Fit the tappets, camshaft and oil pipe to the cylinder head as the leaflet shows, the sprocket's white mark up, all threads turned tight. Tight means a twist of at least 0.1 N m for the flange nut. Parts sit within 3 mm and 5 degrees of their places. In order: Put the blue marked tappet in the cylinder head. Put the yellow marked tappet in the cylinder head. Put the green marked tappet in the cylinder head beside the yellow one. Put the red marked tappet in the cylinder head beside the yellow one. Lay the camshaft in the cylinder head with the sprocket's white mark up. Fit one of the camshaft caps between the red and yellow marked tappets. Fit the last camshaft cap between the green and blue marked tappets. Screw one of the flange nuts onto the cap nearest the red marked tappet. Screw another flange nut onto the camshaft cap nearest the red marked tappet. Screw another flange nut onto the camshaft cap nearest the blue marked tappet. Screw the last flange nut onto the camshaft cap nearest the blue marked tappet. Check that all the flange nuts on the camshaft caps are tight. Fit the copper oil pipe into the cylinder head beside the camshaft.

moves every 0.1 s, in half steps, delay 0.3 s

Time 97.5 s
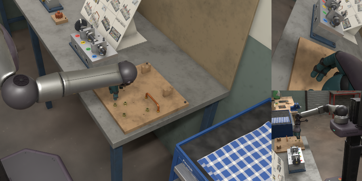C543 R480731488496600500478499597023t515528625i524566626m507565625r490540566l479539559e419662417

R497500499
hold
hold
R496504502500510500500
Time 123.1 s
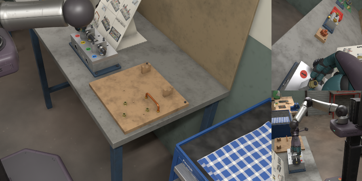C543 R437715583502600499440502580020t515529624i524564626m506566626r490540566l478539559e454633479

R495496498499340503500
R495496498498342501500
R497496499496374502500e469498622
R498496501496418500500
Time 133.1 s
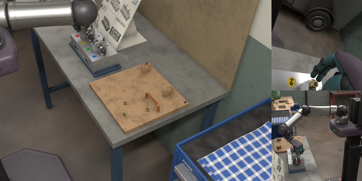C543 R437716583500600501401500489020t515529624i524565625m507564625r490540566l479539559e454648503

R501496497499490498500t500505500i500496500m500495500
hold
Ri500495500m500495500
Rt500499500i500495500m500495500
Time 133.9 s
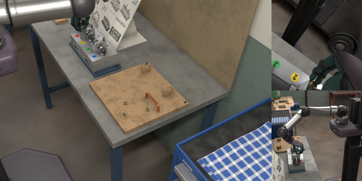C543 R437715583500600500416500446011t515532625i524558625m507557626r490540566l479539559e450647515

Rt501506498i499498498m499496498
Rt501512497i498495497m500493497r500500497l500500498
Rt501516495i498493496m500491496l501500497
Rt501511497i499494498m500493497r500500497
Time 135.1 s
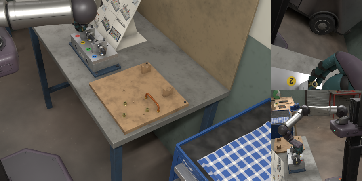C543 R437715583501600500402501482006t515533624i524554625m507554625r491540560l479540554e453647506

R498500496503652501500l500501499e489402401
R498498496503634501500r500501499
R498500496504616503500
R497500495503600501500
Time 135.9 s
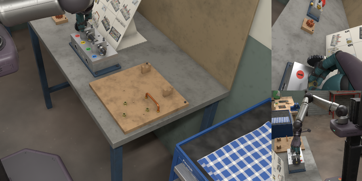C543 R437715583500600499474501597005t515534624i524554625m506555625r490541557l478542551e451622480

R498498492500550500500
R499496494500548500500
R499498494499550498500t502513495m499491497
R499498494499562498500
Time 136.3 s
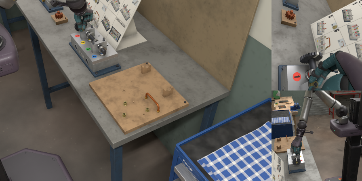C543 R437716583499600500507500600004t515534624i524552624m506555624r490543556l478542551e434593504

R499500494499576498500t502514495i499494497m499490496
R499500494499586498500
R499500494498596496500
R499500494496602497500
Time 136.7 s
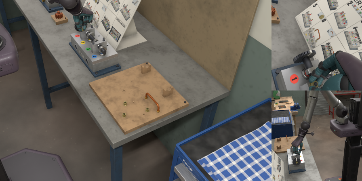C543 R437716583499600500534500594005t515535623i523553625m506556625r490543556l478542551e414583524

R498500492497606499500
R496500493497610499500
R497500495499612498500e254630598
R496498497499618498500
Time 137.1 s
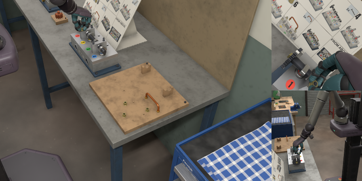C543 R437716583500600500578500563004t516535623i524554625m506555625r490543556l478542551e389584542

R496498497501628497500
R496496500501642497500
R496496500499650498500t499514495
R496496500499656498500
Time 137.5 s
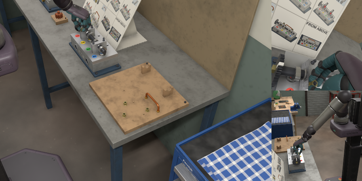C543 R437716583499600500600501509003t517535623i525554624m506553624r490543556l478542551e354598557

R497498499497658499500
R496498497497658499500
R496498497497658499500
R496498497498648501500t501510497i498495498m500494497e632538528
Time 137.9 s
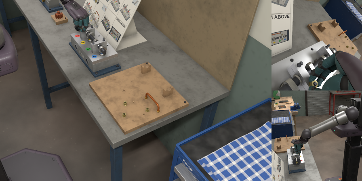C543 R437716583499600501583501445004t516535623i524553624m506554625r490543556l478542551e339625565

R496496497498612501500t500503499i499499499m500498499
R498496496498570501500t500499500i500501500m500501500
Rt500497500i501503500m500503500
Rt501495500i501506500m500507500
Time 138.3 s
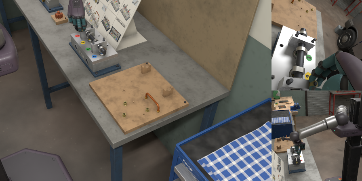C543 R437716583501600501507501400004t515535623i524553624m506554625r490543556l478542551e355635571

Rt501494500i500509500m500510500r500498503l500498504
R499500498501502502500t500497501i499508501m500507501r500498506l500499503
R499500498t500500501i499504501r500499504l500499506
Rr500500502l501499504
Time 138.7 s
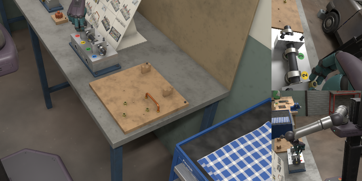C543 R437715583501600500486500401011t515531624i525557624m506558625r490543556l478542551e363636572

R498498496500490500500r500500502l501499504
R498498496500450500500
R498498496502406499500r500500502
R497498499500372500500r500500502l500500501e378482478
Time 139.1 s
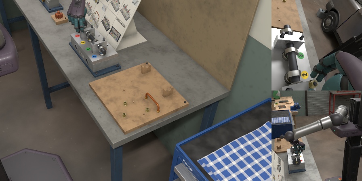C543 R437716583500600500485500401021t515529625i524564625m506565626r490541561l479539558e364636572

R496498497500354500500r500500502
R498498496499346498500r500500502
R500496496499344498500
R500496496498344496500r500499501
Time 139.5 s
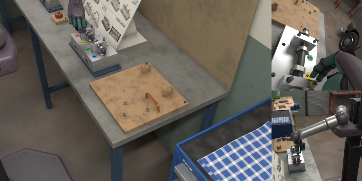C543 R437716583500600501530501405020t515529625i524564625m506565626r490541564l479539559e354634571

R500496496498346496500
R497498495498354496500
R496500497501362497500
R495500503501372497500
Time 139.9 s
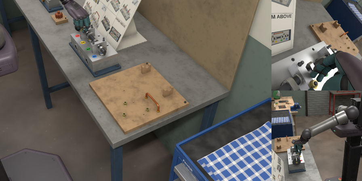C543 R437716583499600501585502447020t515529625i524564625m506565626r490541566l479539560e339624565

R493498508504380498500i501496500
R491496513504386498500i501495500e731386399
R487494518504390500500i501494499e722420390
R484496521505390502500i503493499e708450383
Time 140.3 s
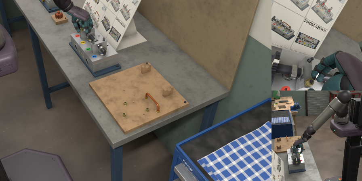C543 R438716580499600498597501524022t515529625i522568626m506565626r490540566l479539560e355599557

R480496523505390502500i504493499e698472373
R475494526505398502500i505493499m501500500
R470494526505414502500i506495499
R466496526504428504500
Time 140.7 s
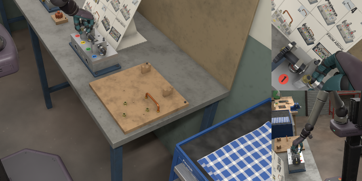C543 R440716579501600497571501570021t515529625i519566626m506565626r490540566l479539560e388584543

R459496525504438504500i507497499
R455496522504442504500i508499499
R451496522504442504500i508500499
R448498521504442507500i509501500
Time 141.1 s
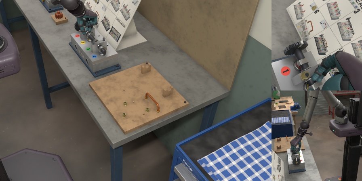C543 R443716579502600498538501593019t515529625i519561625m507565626r490540566l479539560e411583526

R470500511502444504500i505503501m500502501e677648298
R509498500503446501500i499502501
R520492499504444500500i497502501
R513488498504442500500
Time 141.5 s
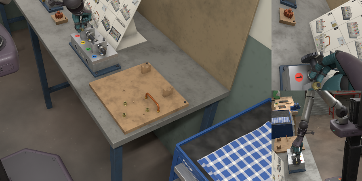C543 R434716583500600498509502600017t515529625i527561624m506561624r490540566l479539560e426588512

R504490498504440500500i498501500
R500494500503426501500
R498496501501404502500
R499498498501382502500e522646527
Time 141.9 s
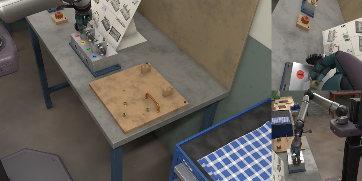C543 R437716583501600499480501598020t515529625i525564625m506564626r490540566l479539560e449615484

R497498499501362502500
R496498497501352502500e505586605
R495498498501346502500
R495498498499344503500
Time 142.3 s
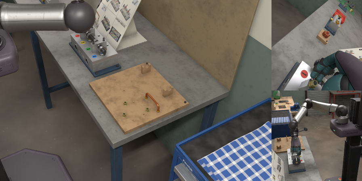C543 R437716583501600499443501582020t515529625i524564625m506564626r490540566l479539560e454638478

R495498498498344501500e476508657
R497496499498360501500
R497496499498402501500
R496496502t496505499i500497500m500496500
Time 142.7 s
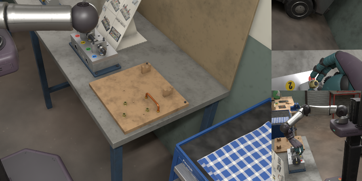C543 R437716583501600501402500519020t515529625i524564625m506564626r490540566l479539560e455648495

Rt494506499i500495500m500494499
Rm500494500
Rt493506499i500495500m500495500
Rt493507499i500495500m500495500
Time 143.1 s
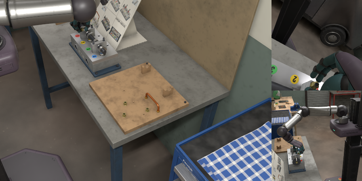C543 R437716582499600500408499461020t522529625i524564625m506563626r490540566l479539560e452648511

R496498504501498497500i500495500m500501500
Rt493503499i500495500
Ri500495500
Rt493509498i499498499m500495499
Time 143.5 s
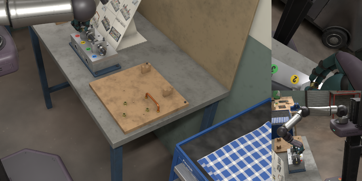C543 R437715582499600500409499458012t522530625i524556625m506557626r490540566l479539560e451648512

Rt493511497i499498498m500494498r500501498l500500498
R495498503501502497500t493512497m500494498r500500497
R495500503501534497500t493513496i499497499m499494497r500500497l501500497
R495500503501578497500t494515496i499497499m499493497r500500497e518508433
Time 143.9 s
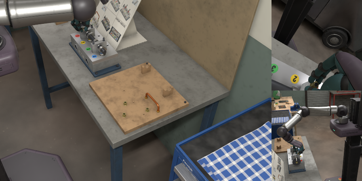C543 R437715582499600500410499457009t523531625i524553625m506558626r490540566l479539560e451648512

R496500502501616497500t494516495i499496498r500500497l501501498
R496500502502640499500t496517495i499496498m500493497r500500497l500500498e523506370
R496498502500648500500t499518494i499495498m500492497l500500498
R498498501502652499500t499518494r500501498l500500498
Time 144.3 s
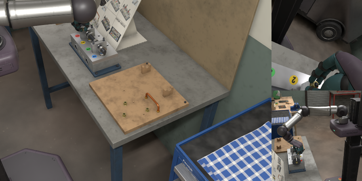C543 R437716582500600500403500477009t520531625i523553625m506557625r490540562l479539556e452648509

R500498500503650501500t499513496i498494498m499492497r499501498l500501498e498442376
R500500500503648501500t499515495i498493497m499491496e490410400
R500500500503632501500r500501498l500501498
R500500500503612501500
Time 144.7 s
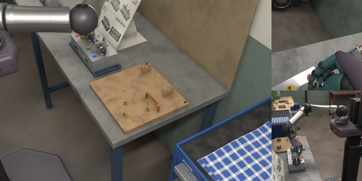C543 R437716583501600499409501541003t518536624i524552624m506556625r491540559l479540554e455647489

R502500499503594501500l500501499
R501502497502584499500r499501499l500501499e442312580
R500502496502570499500
R497504495500554500500
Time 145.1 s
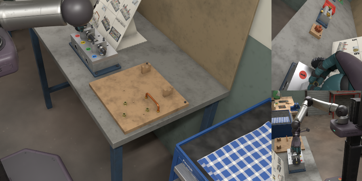C543 R436716583500600499459501591003t518536624i524552624m506556625r490541557l478541552e453632478

R499502494500542500500e364334675
R499500494498536501500
R502498495500536500500
R504498494499536498500
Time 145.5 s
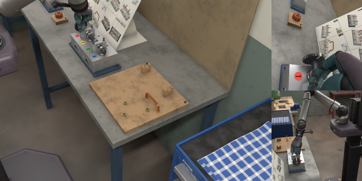C543 R436716583500600500498500600003t518536624i524551624m505556624r490542556l478542551e444604491

R504498494501536497500
R504498494499536498500
R502498495499538498500
R502500495497554499500
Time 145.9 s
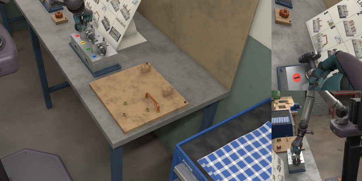C543 R436716583499600500516500599003t516536624i523551624m505557624r490542556l478542551e424587514

R502500495497572499500
R502500495499586498500
R503500492499596498500
R502500490499602498500
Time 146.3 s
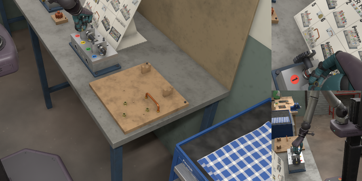C543 R436716583499600500540500592003t516536624i523551624m505557625r490542556l478542551e411583526

R502502490497608499500
R502502490497614499500
R500500491499618498500e249642598
R500500491499626498500t500515494i498496499m500491497r500501499e264680582
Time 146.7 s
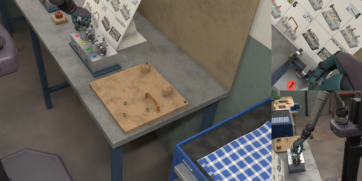C543 R437716584499600500579500562003t517536624i524551624m506557625r490542556l478542551e388584543

R498498492501634497500
R496498493499644498500
R495498494499648498500
R494498492499644498500
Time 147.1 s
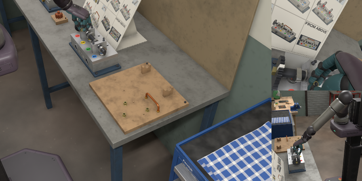C543 R437716584499600500600501505002t518536624i524550624m506556624r490543556l478542551e352600558

R494498492497632499500
R492498493497616499500
R492498493498600501500
R493498495498584501500e566534521
